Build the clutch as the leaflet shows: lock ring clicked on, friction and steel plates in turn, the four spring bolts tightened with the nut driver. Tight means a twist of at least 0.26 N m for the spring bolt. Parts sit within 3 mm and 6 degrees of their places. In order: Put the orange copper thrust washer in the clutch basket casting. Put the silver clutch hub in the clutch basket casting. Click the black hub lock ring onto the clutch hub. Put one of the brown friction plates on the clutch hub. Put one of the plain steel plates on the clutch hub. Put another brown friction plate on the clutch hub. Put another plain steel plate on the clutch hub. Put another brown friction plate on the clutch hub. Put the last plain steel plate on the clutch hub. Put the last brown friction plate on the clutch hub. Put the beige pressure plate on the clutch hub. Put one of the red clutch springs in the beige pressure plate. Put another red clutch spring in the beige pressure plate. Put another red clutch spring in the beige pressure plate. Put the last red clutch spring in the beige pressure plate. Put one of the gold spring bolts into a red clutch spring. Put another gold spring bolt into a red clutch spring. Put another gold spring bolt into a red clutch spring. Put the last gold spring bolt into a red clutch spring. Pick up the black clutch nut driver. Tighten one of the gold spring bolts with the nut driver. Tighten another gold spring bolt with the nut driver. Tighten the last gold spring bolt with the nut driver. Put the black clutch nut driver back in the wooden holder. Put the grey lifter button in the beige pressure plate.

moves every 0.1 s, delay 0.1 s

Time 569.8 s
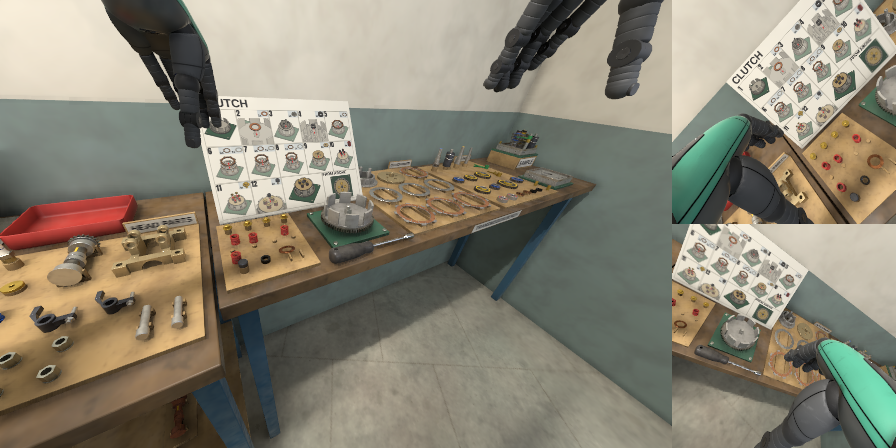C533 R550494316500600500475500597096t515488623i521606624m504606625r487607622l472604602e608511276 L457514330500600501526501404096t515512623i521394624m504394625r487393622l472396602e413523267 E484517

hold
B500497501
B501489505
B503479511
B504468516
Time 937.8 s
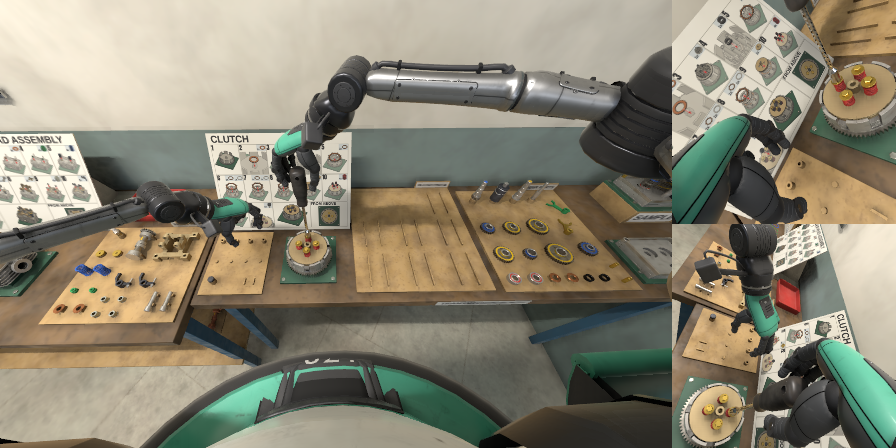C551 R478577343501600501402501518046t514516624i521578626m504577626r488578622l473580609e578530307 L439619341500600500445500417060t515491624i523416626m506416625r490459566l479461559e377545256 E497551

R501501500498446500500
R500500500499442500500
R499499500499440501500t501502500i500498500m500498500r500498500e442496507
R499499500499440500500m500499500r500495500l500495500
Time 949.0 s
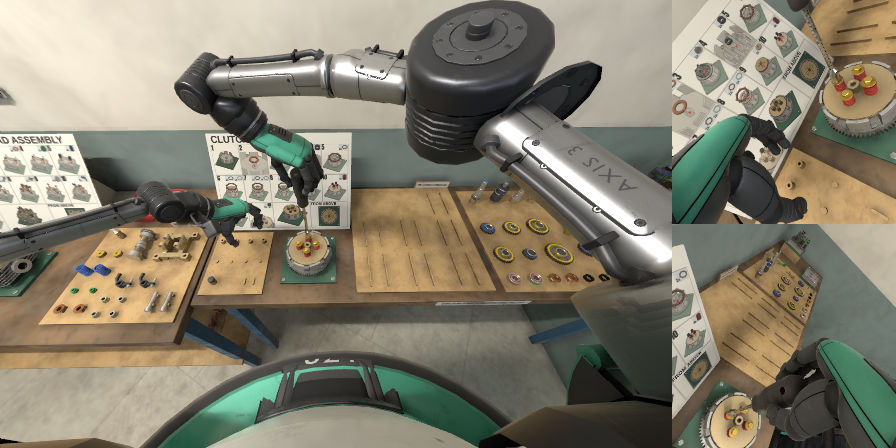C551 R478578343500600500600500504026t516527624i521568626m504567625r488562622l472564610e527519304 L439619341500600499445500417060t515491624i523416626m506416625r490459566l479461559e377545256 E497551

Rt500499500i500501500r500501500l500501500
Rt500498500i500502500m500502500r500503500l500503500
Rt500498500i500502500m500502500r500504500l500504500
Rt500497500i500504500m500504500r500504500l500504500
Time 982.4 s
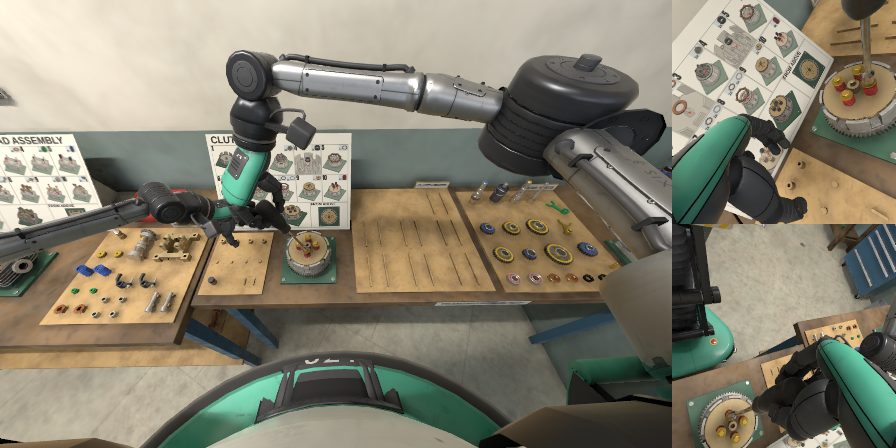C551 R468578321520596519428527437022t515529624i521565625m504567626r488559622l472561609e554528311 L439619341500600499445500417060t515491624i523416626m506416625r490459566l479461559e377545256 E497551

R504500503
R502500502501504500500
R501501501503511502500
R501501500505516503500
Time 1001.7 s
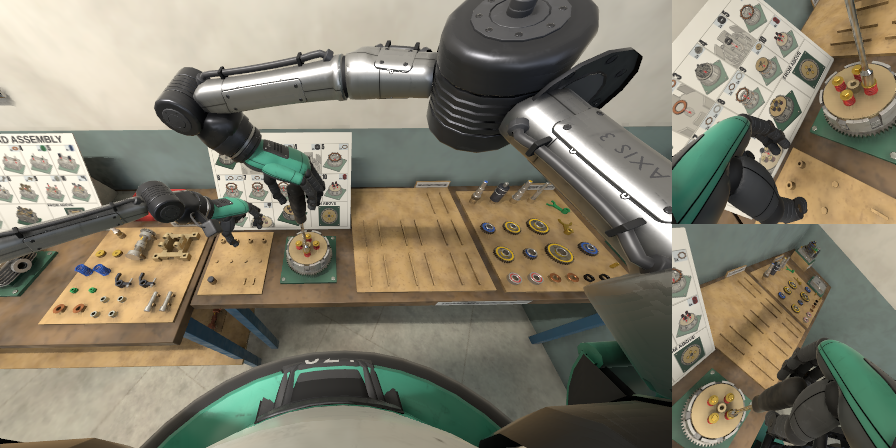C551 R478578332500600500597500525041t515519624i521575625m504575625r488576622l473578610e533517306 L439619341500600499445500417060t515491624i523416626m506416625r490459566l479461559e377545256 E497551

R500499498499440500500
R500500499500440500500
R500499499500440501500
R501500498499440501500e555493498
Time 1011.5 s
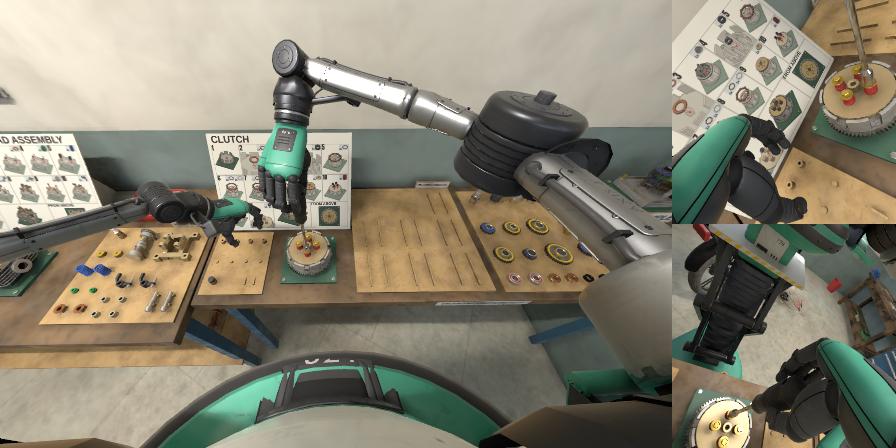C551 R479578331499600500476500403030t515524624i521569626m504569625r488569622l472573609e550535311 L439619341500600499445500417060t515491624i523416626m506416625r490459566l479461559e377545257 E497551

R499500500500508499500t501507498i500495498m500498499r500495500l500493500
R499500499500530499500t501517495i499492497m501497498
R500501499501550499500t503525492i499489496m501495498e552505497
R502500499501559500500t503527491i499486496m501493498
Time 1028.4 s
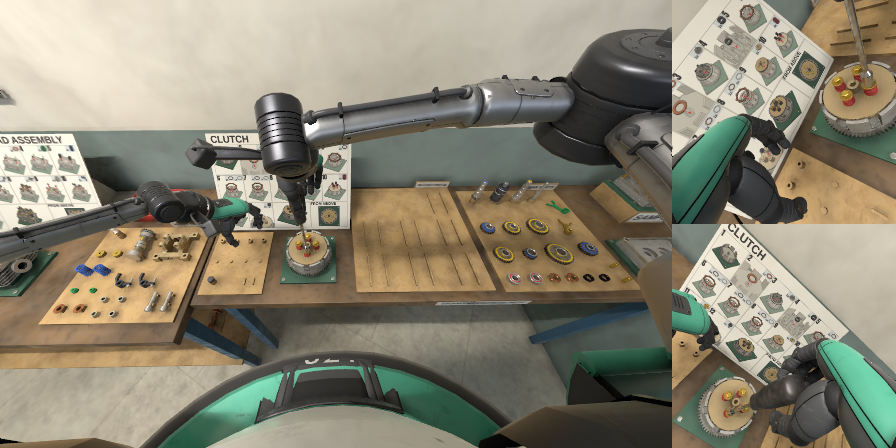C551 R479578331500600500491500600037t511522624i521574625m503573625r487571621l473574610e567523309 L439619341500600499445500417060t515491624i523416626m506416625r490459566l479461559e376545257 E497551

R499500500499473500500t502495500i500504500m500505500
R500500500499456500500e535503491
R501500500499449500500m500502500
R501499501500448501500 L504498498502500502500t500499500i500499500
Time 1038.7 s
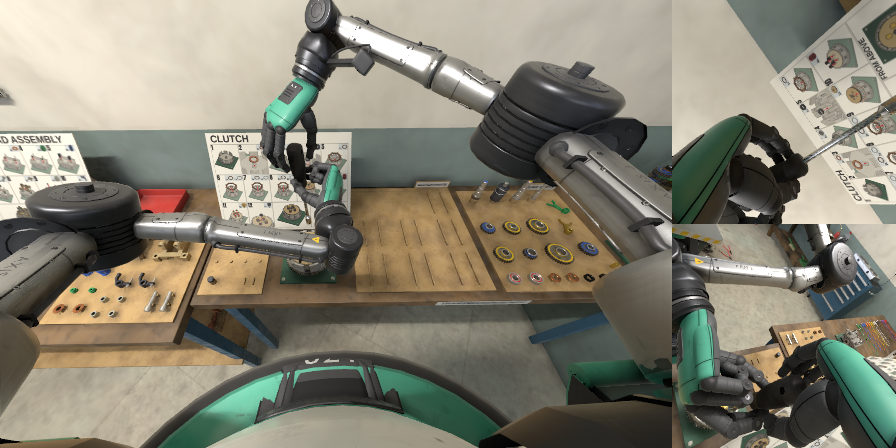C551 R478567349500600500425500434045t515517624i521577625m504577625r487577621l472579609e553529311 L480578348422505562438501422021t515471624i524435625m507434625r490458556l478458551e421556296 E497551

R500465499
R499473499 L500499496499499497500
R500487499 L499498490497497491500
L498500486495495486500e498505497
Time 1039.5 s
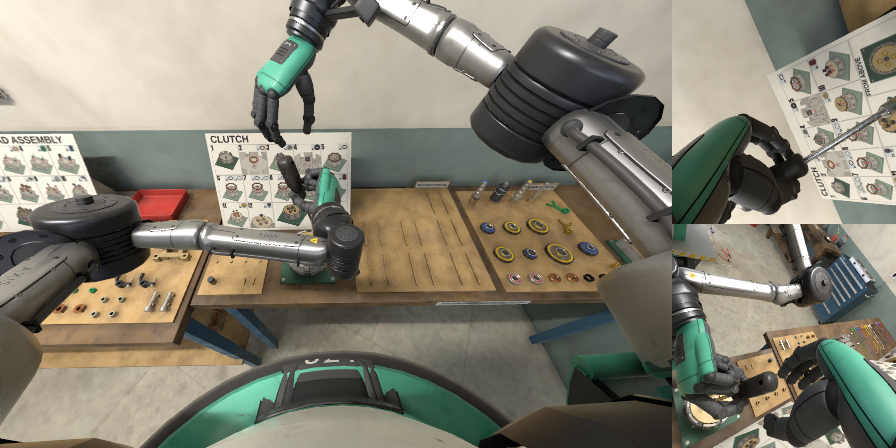C551 R478553349500600500425500434045t515517624i521576625m504577625r487577621l472579609e550523310 L479582341421530554446509416021t515471624i524435625m507434625r490458556l478458551e420561294 E497551

L497512482494493483500
L496513482494493483500e495523483
L496513483495493483500e494525481
L496514483495494483500
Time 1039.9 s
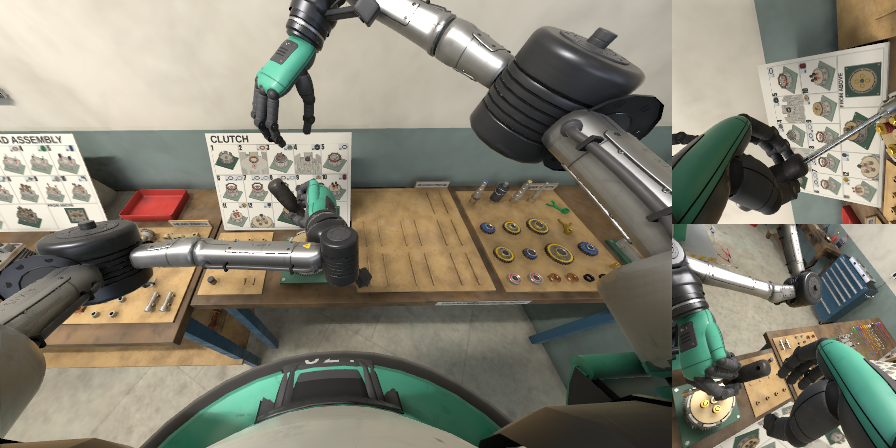C551 R478553349500600500425500434045t515517624i521576625m504577625r487577621l472579609e550523310 L478589333427554543457513411021t515471624i524435625m507434625r490458556l478458551e418569288 E497551

L496514484494494484500
R506503500500504501500e515500500 L496515486494493483500
R518510500500511502500 L496516487494493483500
R527515500500517503500 L497519486494493483500
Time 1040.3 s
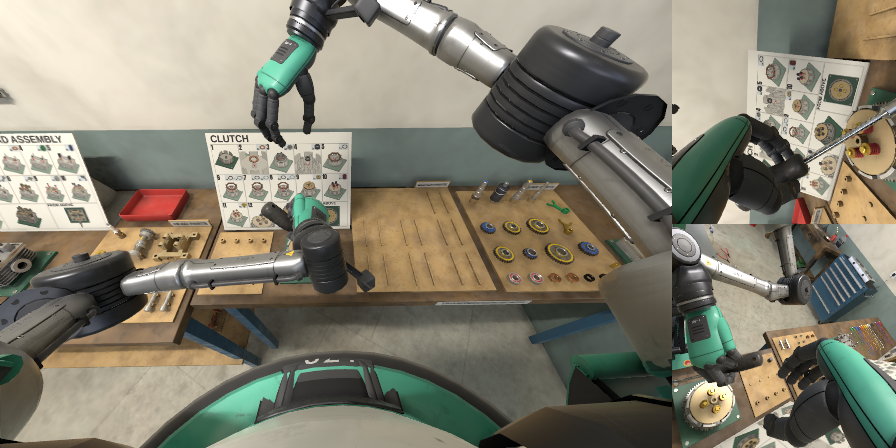C551 R479554349500600500423499436045t515517624i521576625m504577625r487577621l472579609e552523310 L477596326440574531470515406021t515471624i524435625m507434625r490458556l478458551e414576281 E497551

R530515500500518503500 L497523485494493483500
R529515500499518503500 L496528484494494483500
R527516499499518504500 L494531486494494483500
R525517499499518504500 L494532488494493483500e480503473
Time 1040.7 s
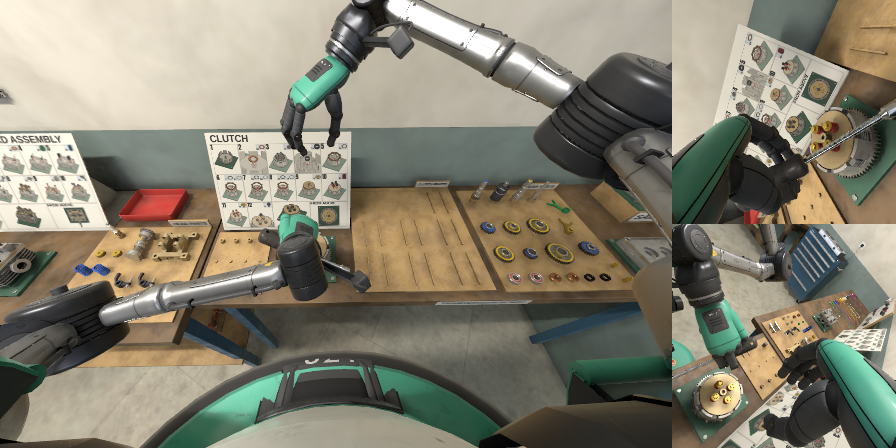C551 R490560349496600500410496457045t515517624i521576625m504577625r487577621l472579609e573528308 L475606319458589519482512402021t515471624i524435625m507434625r490458556l478458551e408581271 E497551

R524517500500518503500 L494533489494493483500
R523519500500518503500 L495533489495493483500
R521522500499518503500 L495534489495494483500
R520526500499517503500e528507482 L495533491495494484500
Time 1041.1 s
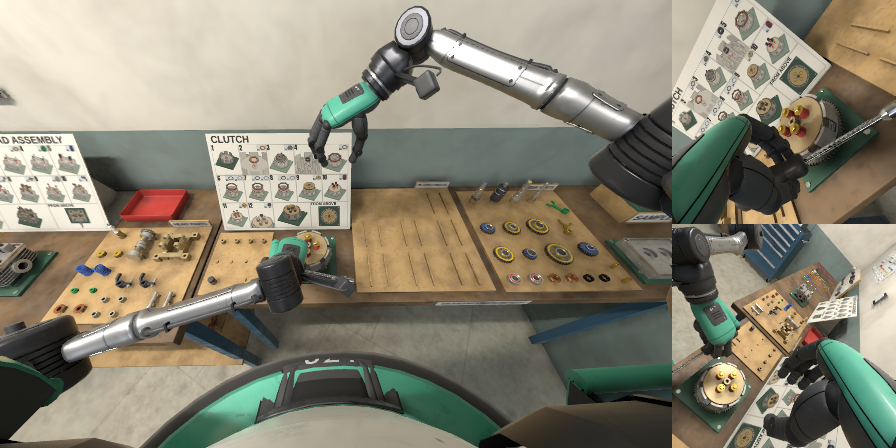C551 R501568350491600502402491483045t515517624i521576625m504577625r487577621l472579609e590534301 L474622314481598508494507400021t515471624i524435625m507434625r490458556l478458551e400583259 E497551

R519535500500515503500 L495533493496495487500
R516544499500514503500 L497533495497497491500
R511549499499513502500 L499530497e498500492
R508552500499513502500 L500526499e502501497
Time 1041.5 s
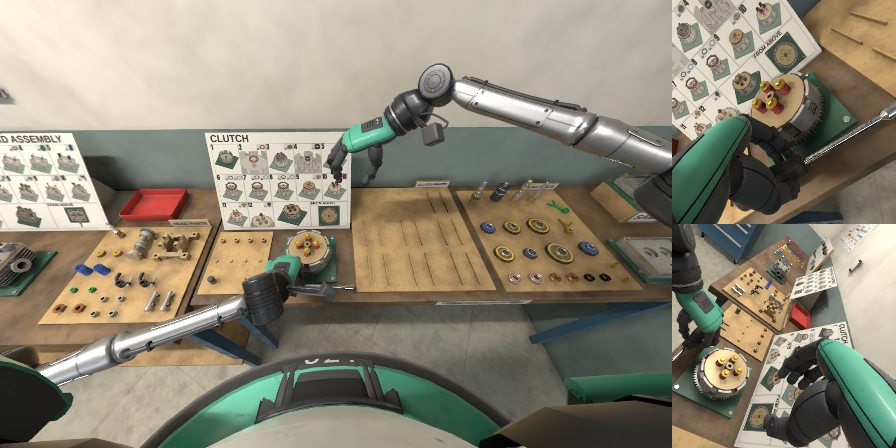C551 R508582350487599503401486506045t515517624i521576625m504577625r487577621l472579609e601538294 L473636311499600501502501400021t515471624i524435625m507434625r490458556l478458551e395582250 E497551

R505553500500513502500 L500519500
R503542499501510501500 L500511500
R501520498 L500504499
hold
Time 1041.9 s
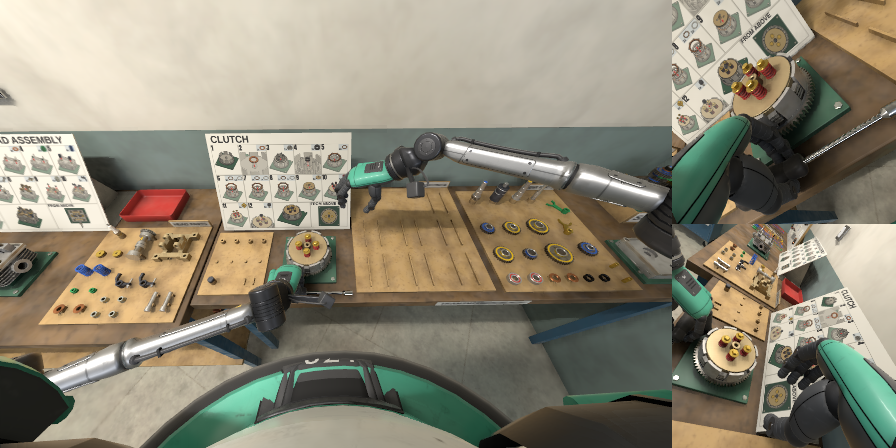C551 R510603350485599505404484524045t515517624i521576625m504577625r487577621l472579609e604545290 L473645311500600501502501400021t515471624i524435625m507434625r490458556l478458551e396583249 E497551

hold
hold
R501522501500505501500 Lt501488496i499506498m499506498
R503543500500510502500 L500499499t501500500i500500501m500501500
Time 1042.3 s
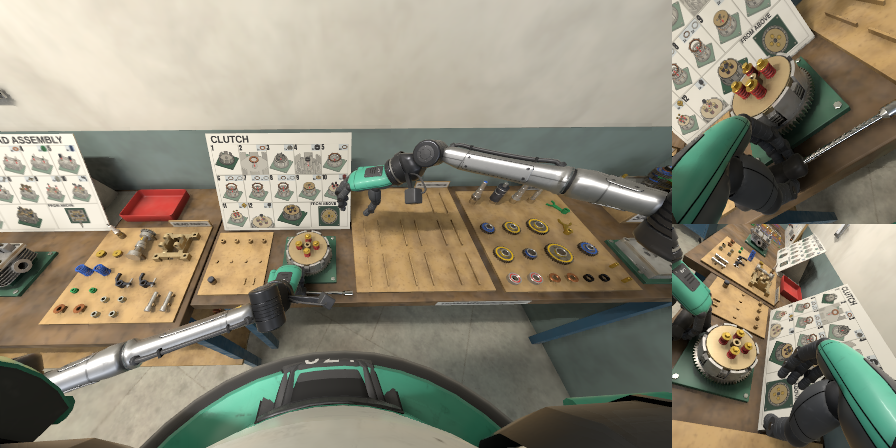C551 R511604350485599506404484524045t515517624i521576625m504577625r487577621l472579609e604546289 L473645311500600501502501400021t515471624i524435625m507434625r490458556l478458551e396583249 E497551

R504554499499513502500e498516496 L500487500t500501500i500499500m500499500
R503549499500512502500e497514498 L498474500t500501500i500498500m500498500
R502532499500507502500e497509499 L492466499t500501500m500498500
Re499504499 L485466496t500502500i500497500m500497500
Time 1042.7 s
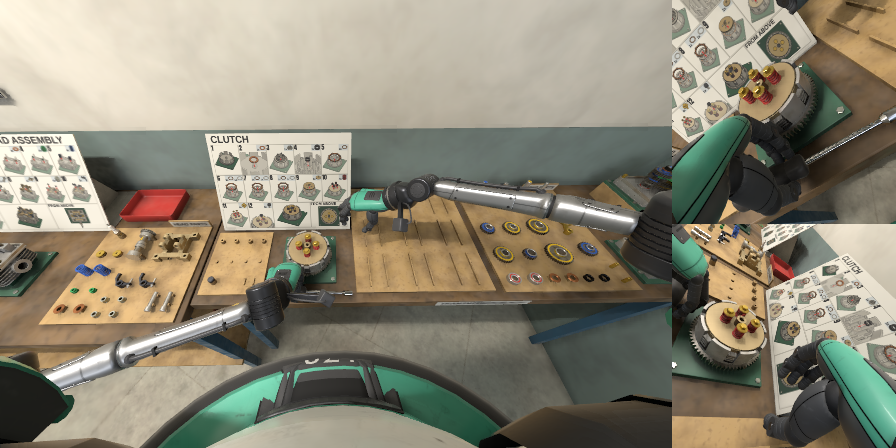C551 R512624350483598507410482539045t515517624i521576625m504577625r487577621l472579609e603552288 L473640311500600501502501400025t515473624i524433626m506433625r490458556l478458551e395582249 E497551

R500500500501501500500 L481466494t500506500i500494500m500495500r500500503l501502502
L480470494r500501504l500501503
L487481496r500502507l501502506
hold
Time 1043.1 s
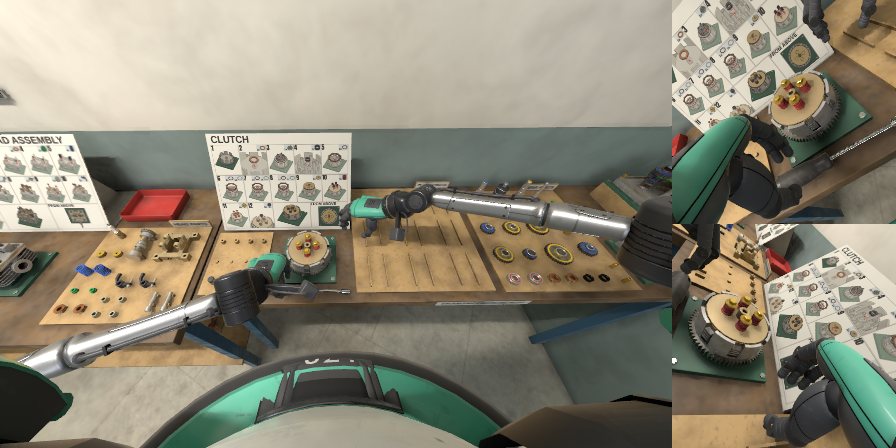C551 R512627350483598508411481542045t515517624i521576625m504577625r487577621l472579609e603553288 L465625308500600501502501400036t515478624i524428626m506427625r490459559l478460554e386573247 E497551

Lr500500504l500500503
Lr500500502l500500502
Lr500500502l500500502
hold
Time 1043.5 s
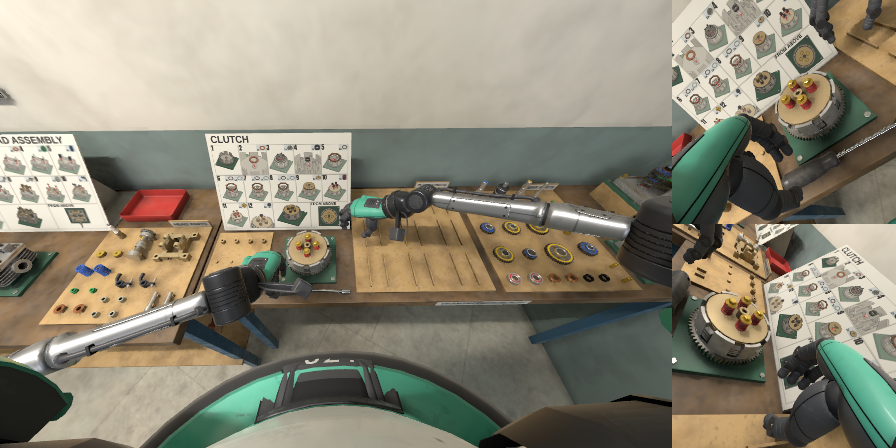C551 R512627350483598508411481542045t515517624i521576625m504577625r487577621l472579609e603553288 L465624308500600501502501400037t515479624i524427626m506427625r490459564l478460558e386573247 E497551

L499499500r500500502
hold
L500500501
hold
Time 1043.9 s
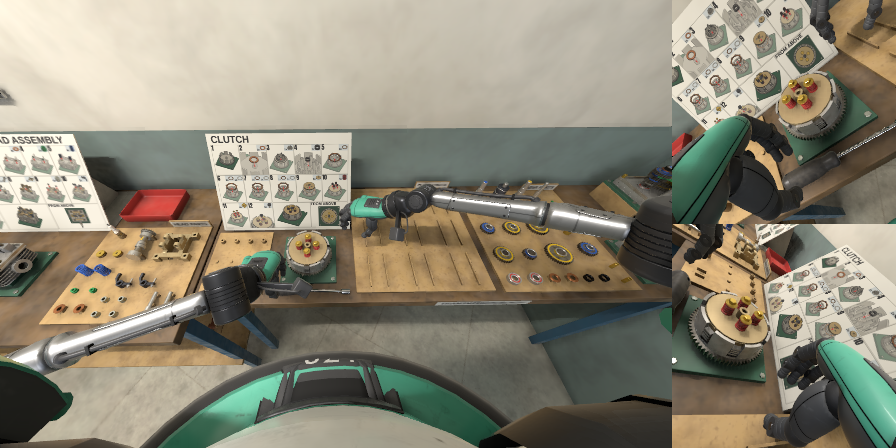C551 R512627350483598508411481542045t515517624i521576625m504577625r487577621l472579609e603553288 L464624308500600501502501400037t515479624i524427626m506427625r490460566l478460559e386573247 E497551

L500500500
hold
Lt500501500i500498500m500501499
Lt500508502i499490502m499510495
Lt500519501i496479501m499522479
Lt500528499i494474499m499528459
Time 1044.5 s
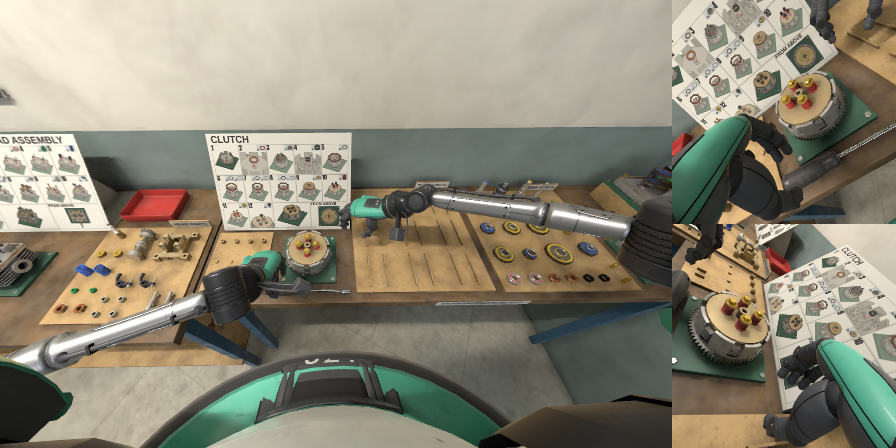C551 R512627350483598508411481542045t515517624i521576625m504577625r487577621l472579609e603553288 L464624308500600501502501400039t515481625i523424626m506429624r490460566l478460559e386573247 E497551

Lt500525497i494477496m500519459
Li496487497m501507472
Li497495498m501500488
Lm501500495
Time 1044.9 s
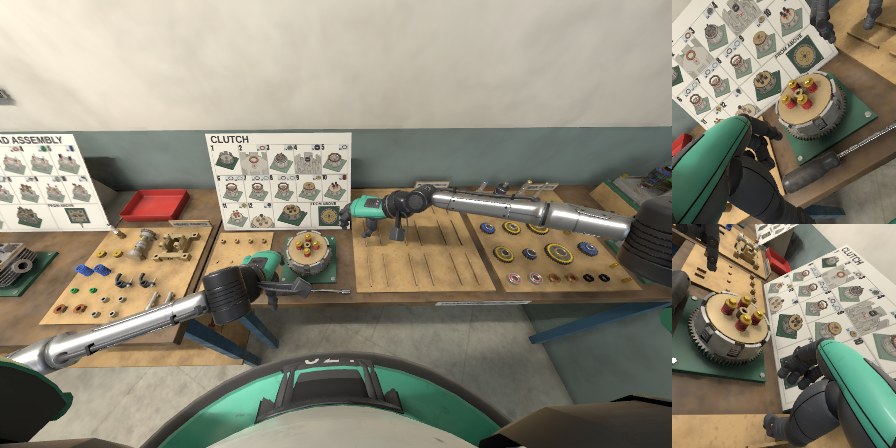C551 R512627350483598508411481542045t515517624i521576625m504577625r487577621l472579609e603553288 L464624308500600501502501400069t515510624i517396624m506457579r490460566l478460559e386573247 E497551

Li499500500
Lm500500499
hold
hold
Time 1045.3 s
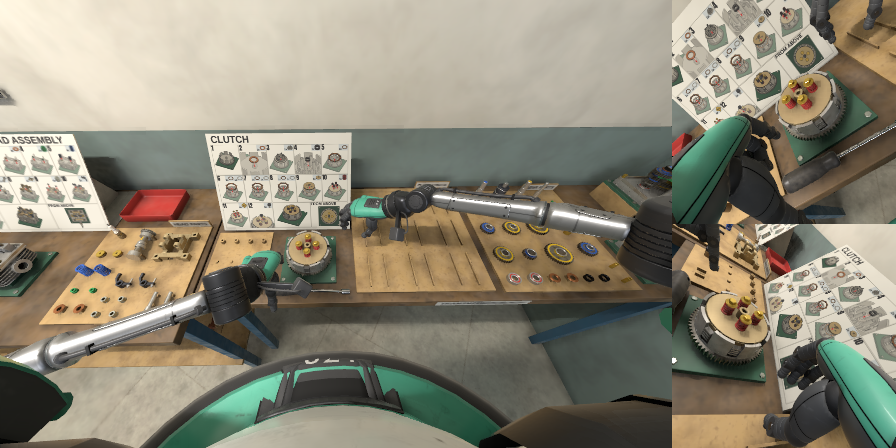C551 R512627350483598508411481542045t515517624i521576625m504577625r487577621l472579609e603553288 L464624308500600501502501400071t515512623i515394624m506456575r490460566l478460559e386573247 E497551

L484500503500507500500t500490502i500505502
L469501506500515500500t500484502i500511502
L462501507500518500500t500484501i500511501
L462500507500519499500t500489500i500512500
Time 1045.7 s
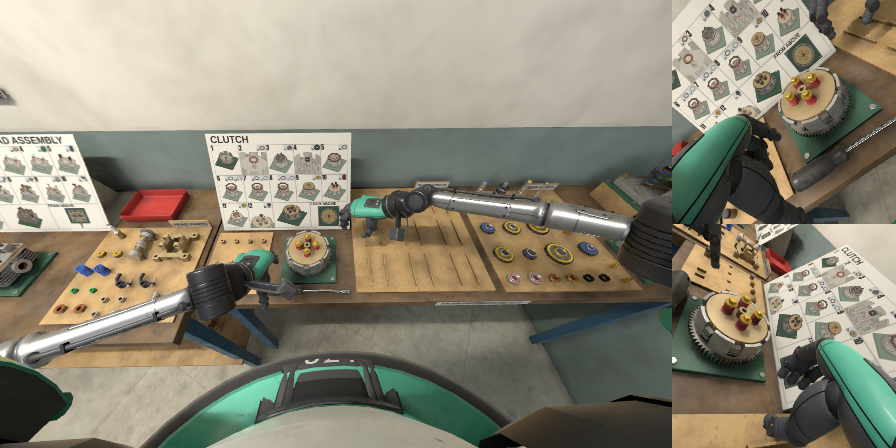C551 R512627350482598508411481542045t515517624i521576625m504577625r487577621l472579609e602553288 L458625310500600501492501400061t515504625i515400625m506456574r490460566l478460559e380565244 E497551

L462500507500519499500t500491499i500510499
L462500508500518500500t500489500i500512500
L462500508500518500500t500487500i500513500
L462500508500518499500t500488500i500513500
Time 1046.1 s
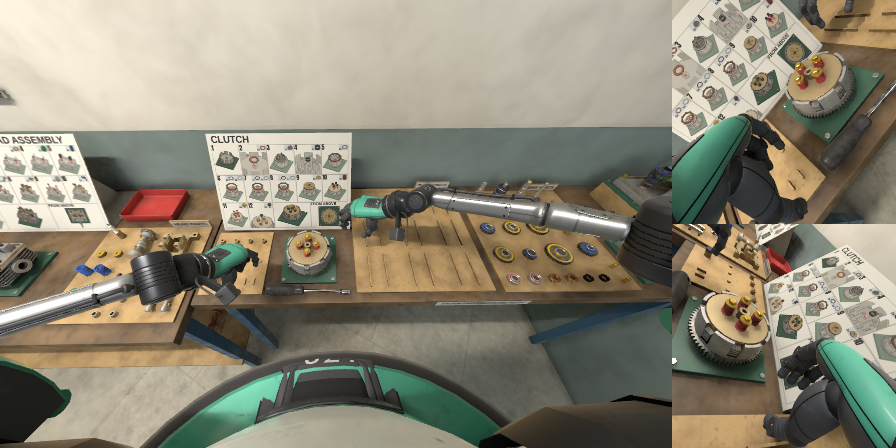C551 R512627350483598508411481542045t515517624i521576625m504577625r487577621l472579609e603553288 L442625313500600501465500406039t515490624i515414625m506456574r490460566l478460559e373546238 E497551

L463500507500518499500t500491500i500512500
L463500508500517500500t500502500i500501500
L464501508500517500500t501494499i501508499m500500498r500500499l501500499
L466503507500518500500t500499500i499503500m500501500r501500500l501500500
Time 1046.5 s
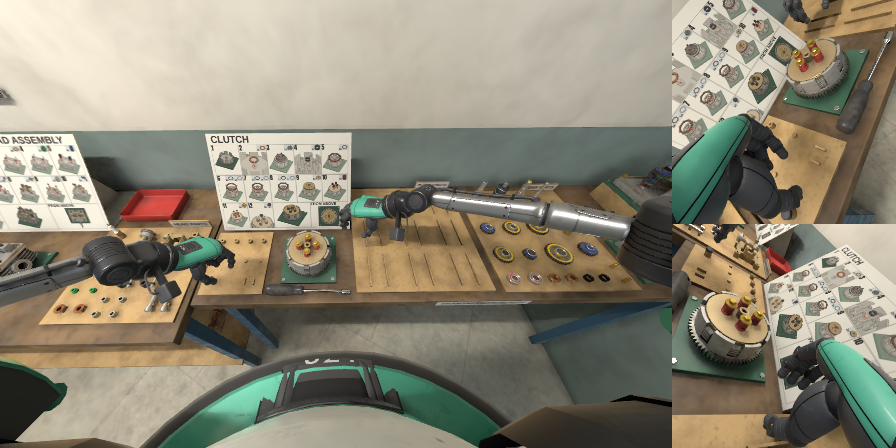C551 R512627350483598508411481542045t515517624i521576625m504577625r487577621l472579609e603553288 L426625316500600500442500419021t515479625i515428625m506456574r490460566l478460559e371537234 E497551

L472513506500515500500t500496500i499504500m500501500
L479524504500511500500t500497500i500502500m500500501
L489520501500507500500t501487497i502512497m500499498r499500498l500500499
L496508500t500499500i500501500m500499500r499500500l500501500
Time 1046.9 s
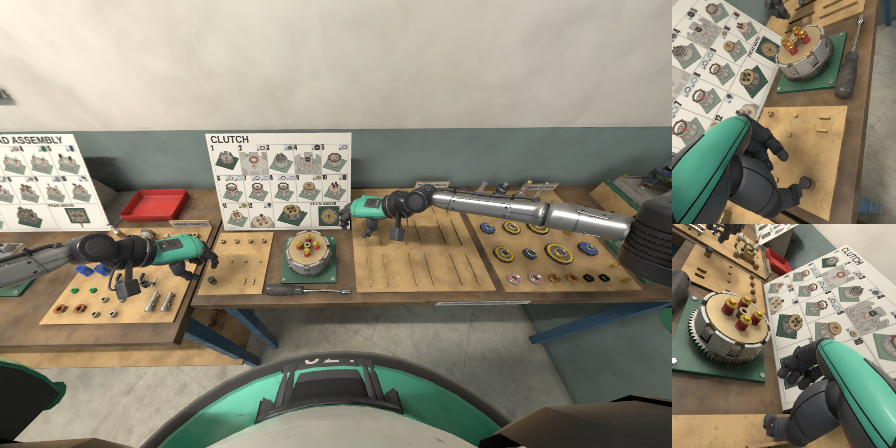C551 R512627350483598508411481542045t515517624i521576625m504577625r487577621l472579609e603553288 L414631318500600500426500433017t515476624i515431625m506457574r491460566l479461559e371539236 E497551

Lt500492498i500508498m500500499r499500499l500500499
Lt499506502i498494502m500500502r500500501l500500501
Li499496501m500500501
hold
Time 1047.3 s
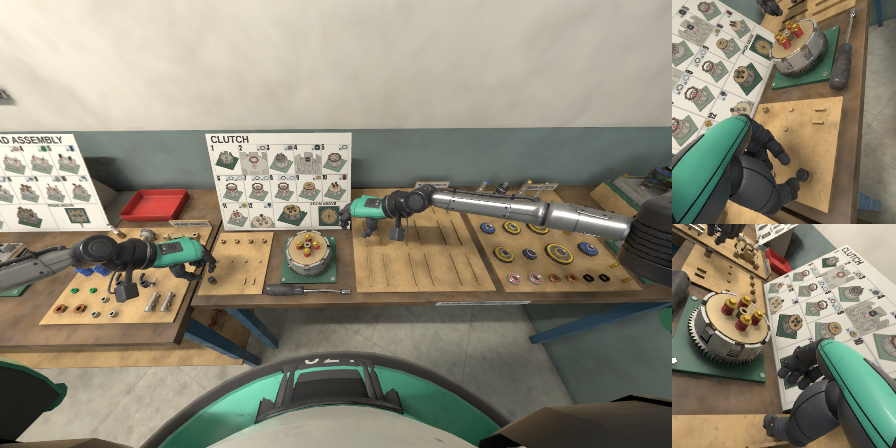C551 R512627350483598508411481542045t515517624i521576625m504577625r487577621l472579609e603553288 L413633318500600501424500435007t515469623i516438624m506457573r490460565l479461559e371541236 E497551

L500503500t500502500
L501510500500499499500
L502516500
L501518499
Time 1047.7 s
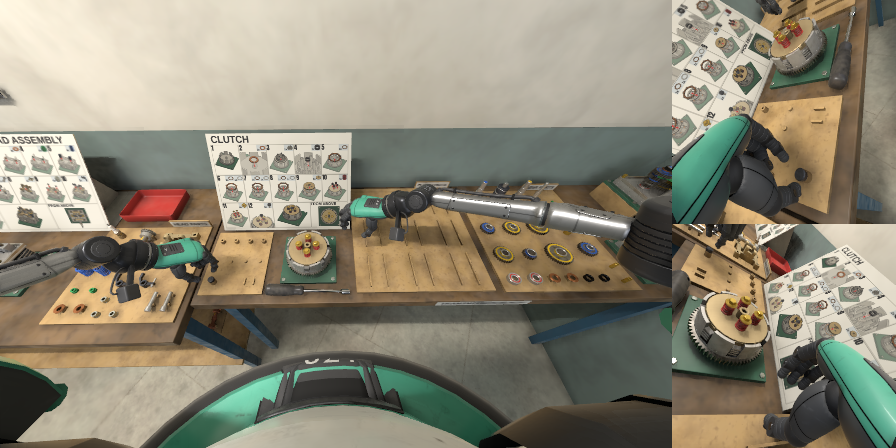C551 R512627350483598508411481542045t515517624i521576625m504577625r487577621l472579609e603553288 L413635318500600500425500434015t515474624i515432625m506456574r490460566l479461560e372542237 E497551

L500515499
hold
hold
Lt500497500i500502500
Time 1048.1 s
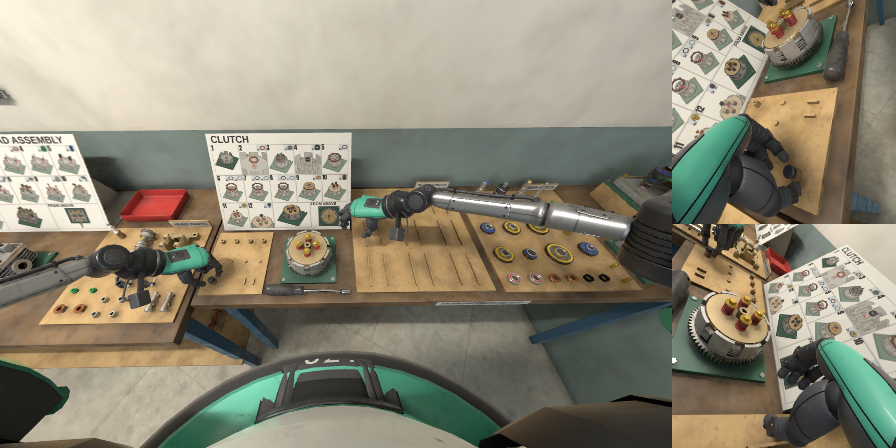C551 R512627350483598508411481542045t515517624i521576625m504577625r487577621l472579609e603553288 L413641318500600500425501434015t515474624i515432625m506456574r490460566l479461560e372545238 E497551

L500500500t500495500i500505500
Lt500495500
Lt500495500i500505500
Lt500496500i501505500
Lt500496500i501505500
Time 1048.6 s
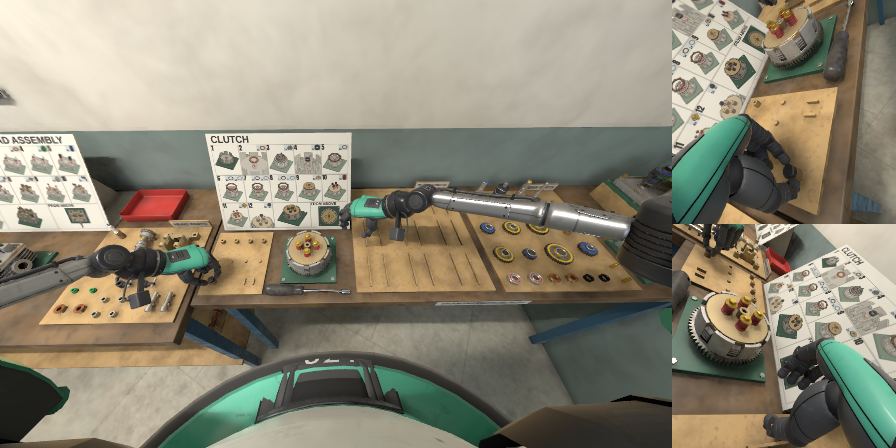C551 R512627350483598508411481542045t515517624i521576625m504577625r487577621l472579609e603553288 L413641318500600500425501434008t515469624i515437626m506456574r490460566l479461560e372545238 E497551

Lt500500499i500502500
Lt500496498i500505498m500500499r500500499l500500499
Lt501491497i501509497m500500497r500500497l500500497
Ll501500497
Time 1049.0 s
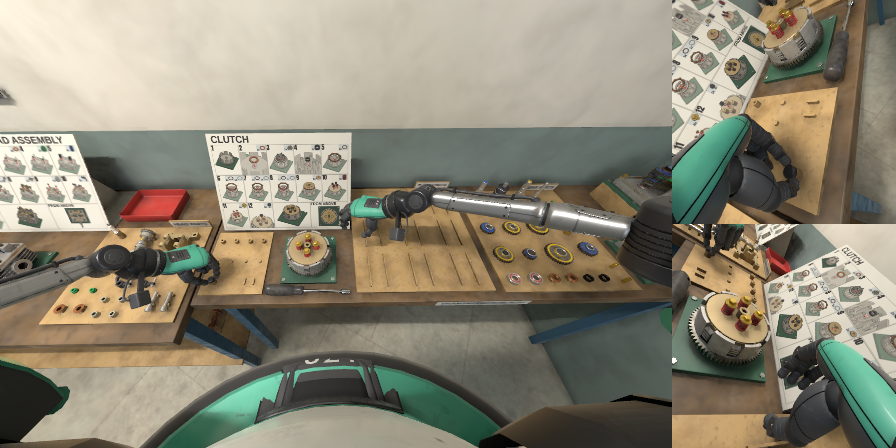C551 R512627350483598508411481542045t515517624i521576625m504577625r487577621l472579609e603553288 L413641318500600500425501434006t515468624i515439626m506456574r490460566l479461559e372545238 E497551

Li501507498m500500497r500500497
Lm500500497r500500497l501499498
Lt501493498m500500497l501500498
Lm500500497r500500497l500500498
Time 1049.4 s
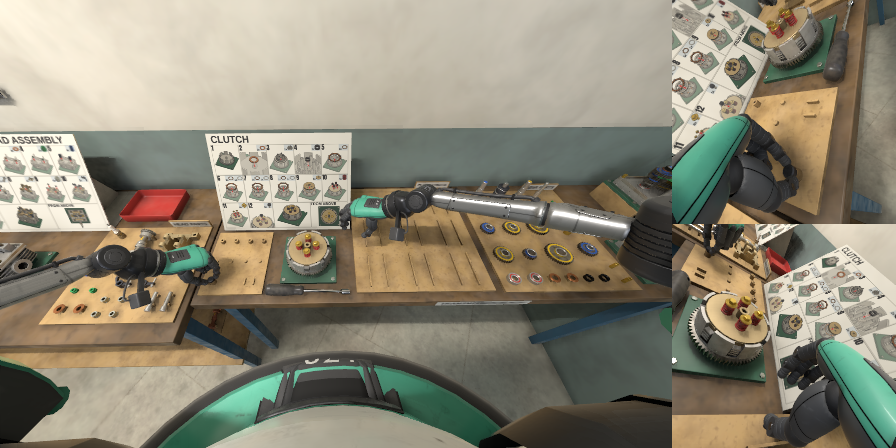C551 R512627350483598508411481542045t515517624i521576625m504577625r487577621l472579609e603553288 L413641318500600500425501434004t515467624i516440625m506456570r490460562l479460556e372545238 E497551

Lm500500497r500500497l500500498
L500498500
L500492500m500500497r500499497l500499498
L501483501
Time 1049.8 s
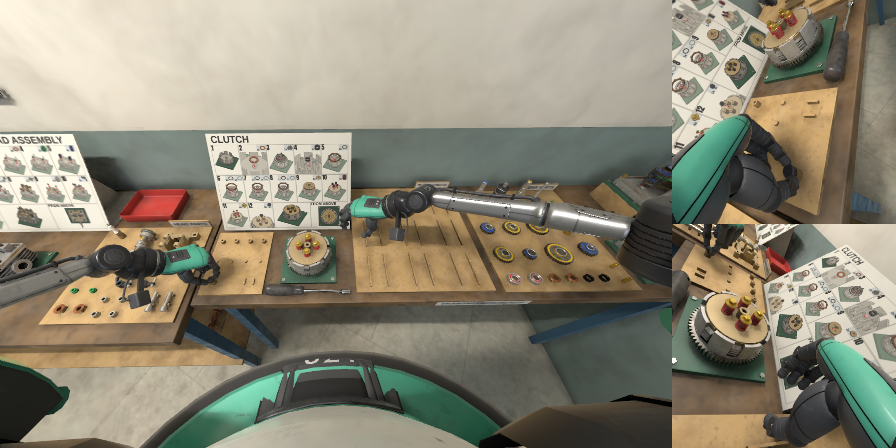C551 R512627350483598508411481542045t515517624i521576625m504577625r487577621l472579609e603553288 L413640318500600500425501434004t515467624i516440625m507456567r490460559l479460553e372545238 E497551

L509475503m500500497l500499498
L520470506
L532474510m500499498r500499499l500499499
L541480513
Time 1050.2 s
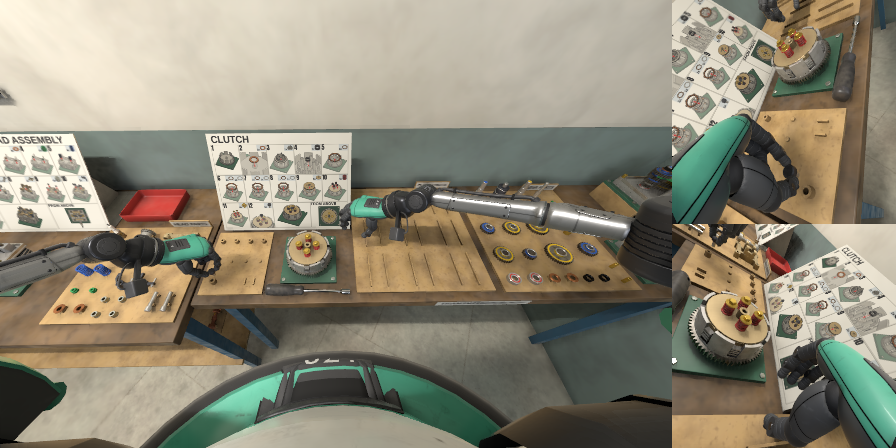C551 R512627350483598508411481542045t515517624i521576625m504577625r487577621l472579609e603553288 L419629320500600501425501434004t515467624i516440625m507456564r490459557l478459551e372541237 E497551

L546484514
L547484514r499498499
L547484514e508517523
L546484514e511519526
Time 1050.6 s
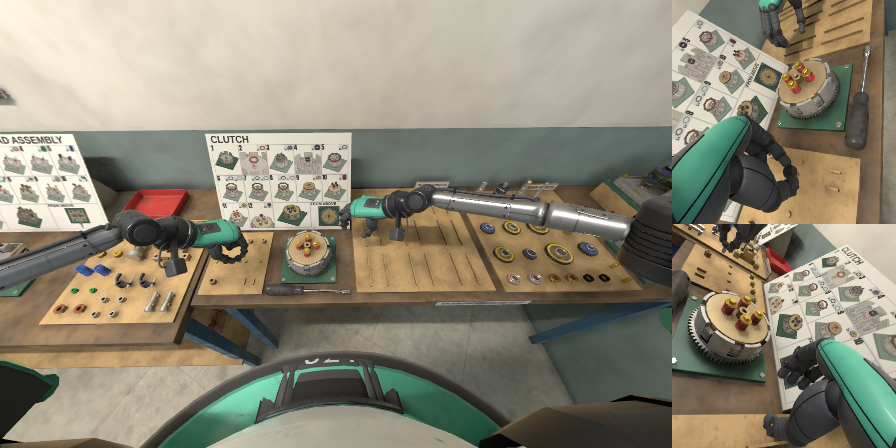C551 R512627350483598508411481542045t515517624i521576625m504577625r487577621l472579609e603553288 L438623326500600500425500434005t515467624i516440625m507455563r490457556l478458551e374548243 E497551

L547486514e514522527
L548490513500499500500
L548493514501497500500
L548498515500496500500
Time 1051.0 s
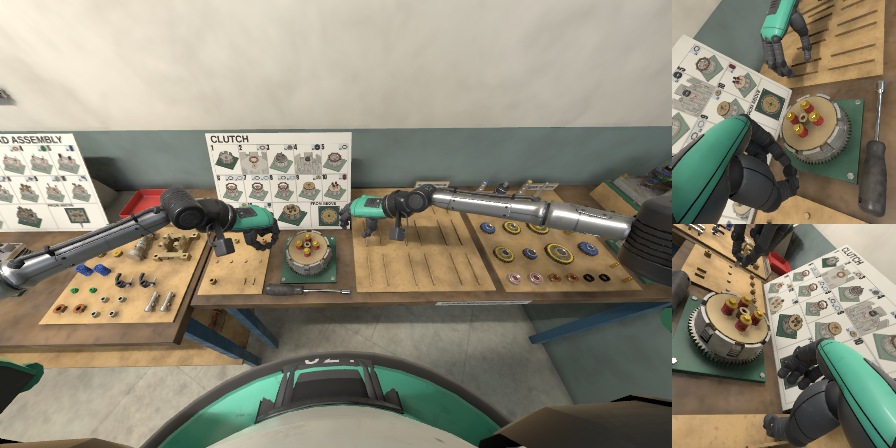C551 R512627350483598508411481542045t515517624i521576625m504577625r487577621l472579609e603553288 L458617332500600500426500433005t515467624i516440625m507455563r490457556l478458551e380557255 E497551

L548500515500495499500
L546500514500495499500
L530500509501497500500
L512500503
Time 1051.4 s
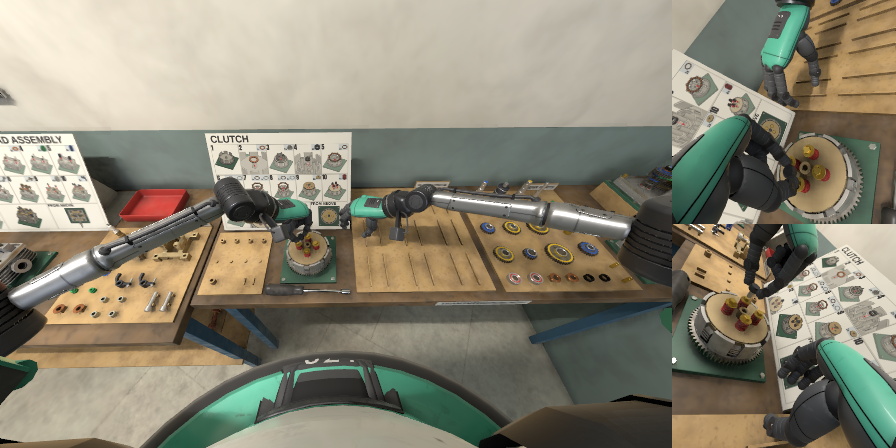C551 R512627350483598508411481542045t515517624i521576625m504577625r487577621l472579609e603553288 L478617338501600500430501428005t515467624i516440625m507455563r490457556l478458551e392568267 E497551

hold
hold
hold
hold
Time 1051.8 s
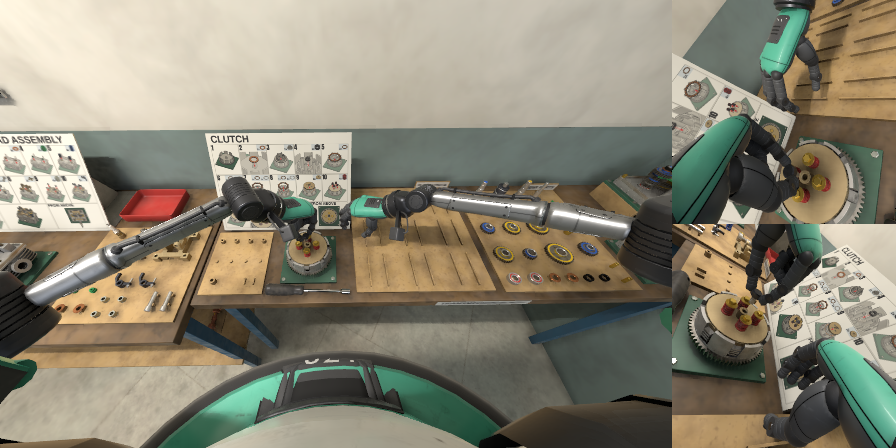C551 R512627350483598508411481542045t515517624i521576625m504577625r487577621l472579609e603553288 L479617339501600501431501428005t515467624i516440625m507455563r490457556l478458551e394569269 E497551

L499506500498500495500
L498511499496500490500
L498511500497499491500
L499507500498499495500
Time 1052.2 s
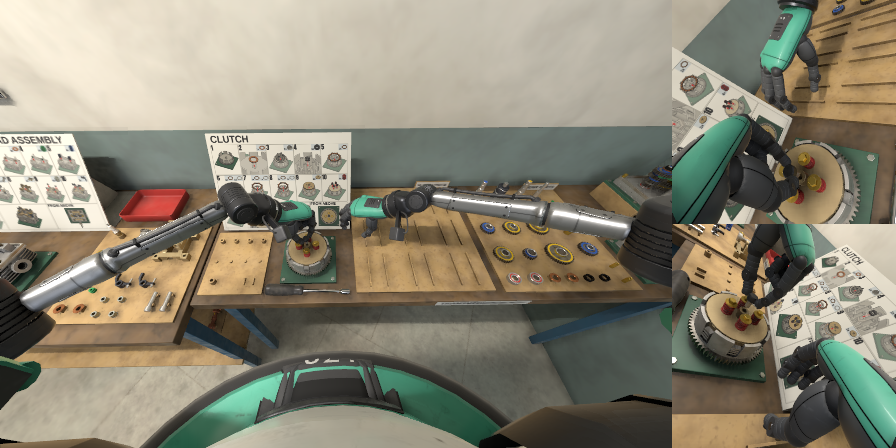C551 R512627350483598508411481542045t515517624i521576625m504577625r487577621l472579609e603553288 L479620338509600497431504428005t515467624i516440625m507455563r490457556l478458551e393569267 E497551

L499506500
L500505500
hold
hold
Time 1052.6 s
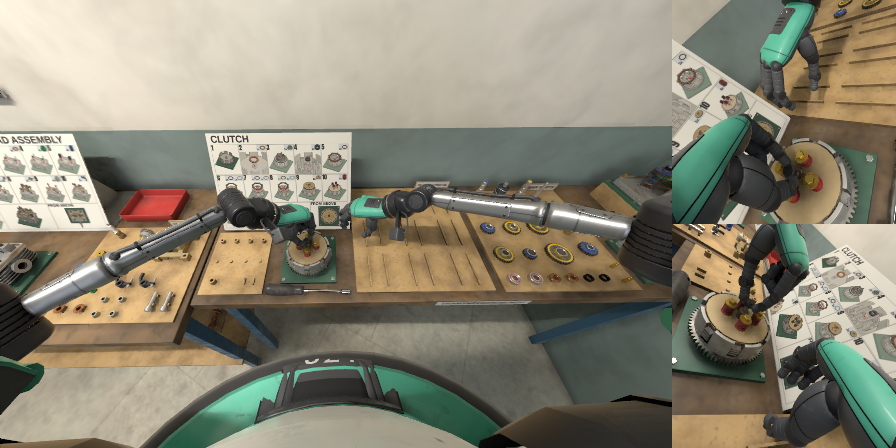C551 R512627350483598508411481542045t515517624i521576625m504577625r487577621l472579609e603553288 L479623338512599496431505427005t515467624i516440625m507455563r490457556l478458551e393570266 E497551

hold
L500502500t500489497i502512496m500500501r500500501
L500504500t502476491i505524489m500501502r500501502l501501501
L500506500t504463482i508537479
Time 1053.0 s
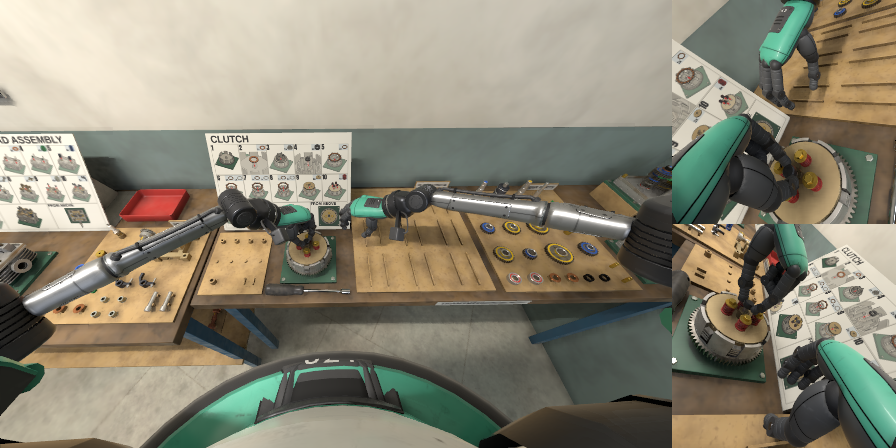C551 R512627350483598508411481542045t515517624i521576625m504577625r487577621l472579609e603553288 L479624338512599496431505427004t515467624i516440625m507455564r490457557l478458551e393571266 E497551

L500506500t503469486i506531484m500500501r500500501
Lt501490497i502511497m500499499r500499499l500499499
Lt501501500i500499500
Lt500502500i499498500
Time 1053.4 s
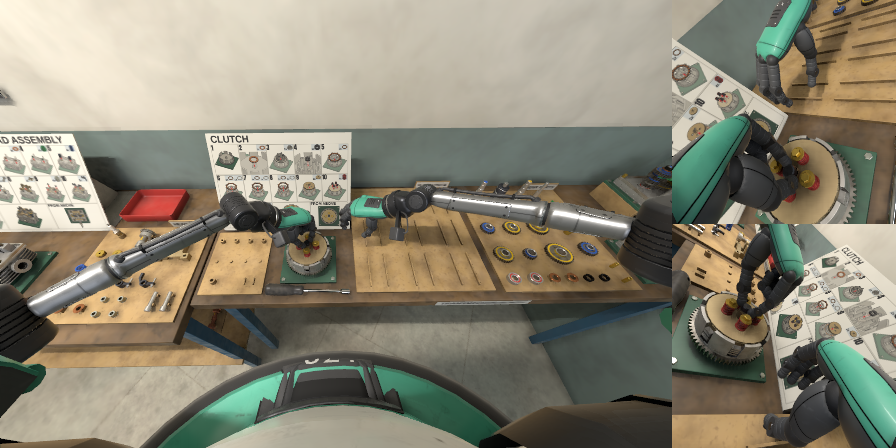C551 R512627350483598508411481542045t515517624i521576625m504577625r487577621l472579609e603553288 L479625338512599496431505427004t515466624i516440625m507455564r490457557l478459551e394571266 E497551

Lt500503500i499498500
Lt500503500i500498500
Li500498500
hold
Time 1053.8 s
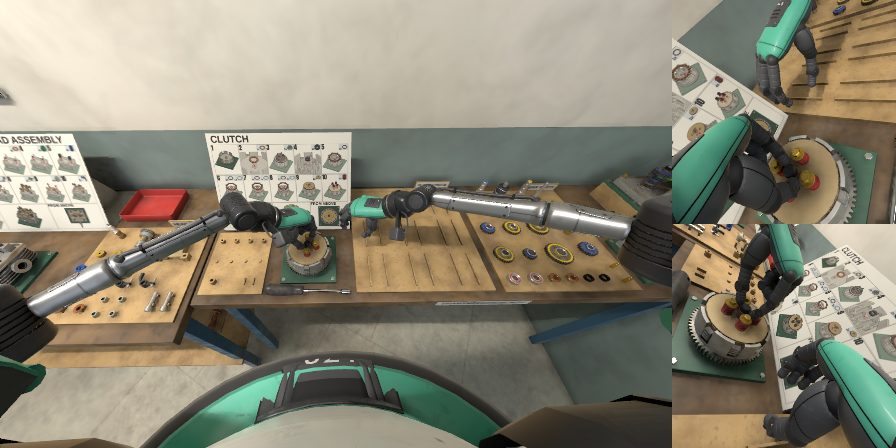C551 R512627350483598508411481542045t515517624i521576625m504577625r487577621l472579609e603553288 L479625338512599496431505427008t515470624i515437625m507455563r490457556l478458551e394571266 E497551

hold
hold
R505493497t500497500i500503500m500503500r500504500l500503500 L499484499
R510485493t500492500i500508500m500508500r500508500l501505500 L494469498t500502500i500498500
R512481491t500493500 L480470494500498501500t500509500i500491500m500501505r500502504l500502504
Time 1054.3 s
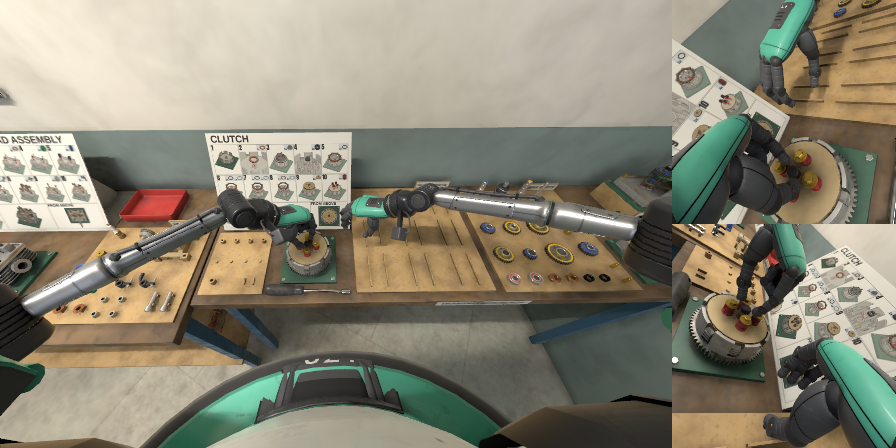C551 R514624348483598508411481542050t515514624i521579625m504580625r487580621l472582609e605551286 L478619338512599497431506427010t515471624i515436625m507455563r490457556l478458551e392569266 E497551

R512482490 L466481489500497503500t500515500i500486500m500500504r500501504l500501503
R511482491l500502500 L458488486501496503500t500518501i500482500m500502508r500502506l501502506
R511482491l500502500 L455492485500495503500m499500506r500500504l500500503
R511482491l500502500 L454494485500495503500m499501505l500500503
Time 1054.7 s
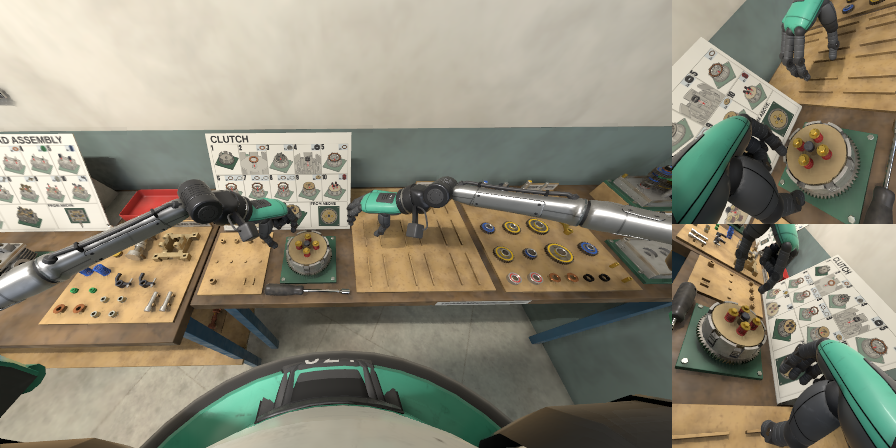C551 R519616345483598509411481542060t515510624i521584625m504584625r487585621l473585609e611547281 L461613333508600498436504423036t515488625i515418626m507457571r490459562l478460556e381560256 E497551

R511484492l500502500 L455494486500496504500m500500503r500500502l500500502
R507489496 L455493486500496504500r500500502
L455493486500495503500m500500501
L454494486500495503500r500501501l501500501
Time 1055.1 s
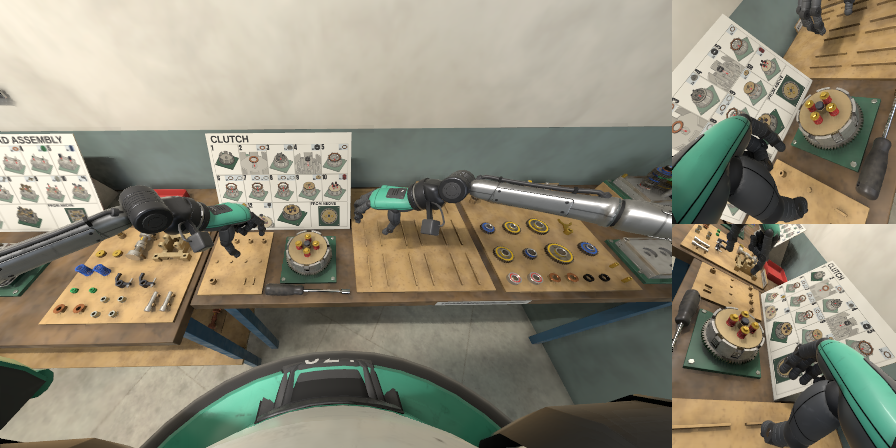C551 R522612343483598509411481542060t515509624i521584625m504584625r487585621l473587609e614545278 L444610328504600499440502420040t515491625i515416625m506457574r490459564l478460558e375550246 E497551

L457495487500496503500r500501501
L473496492500497502500l501501501
Ll500501501
hold
